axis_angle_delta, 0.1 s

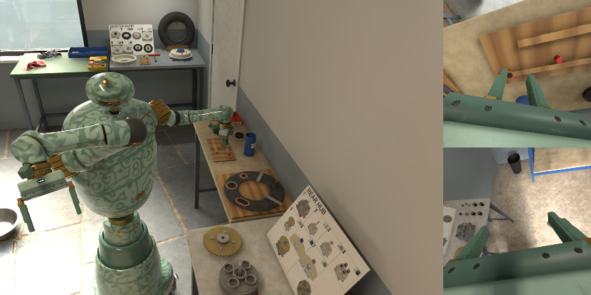R 307 -458 444, 63 -26 -73, -48 -87 -11, 110. L 197 646 72, 7 2 -100, -32 95 0, 36. Base. Camera 1014 -801 1131, -42 72 -54, 85 53 5

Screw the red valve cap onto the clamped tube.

right position: 0.0 0.0 0.0
left position: -1.7 1.9 0.1; rotation: 0.07 -0.08 0.99 9.7
base: 0.0 0.0 0.0
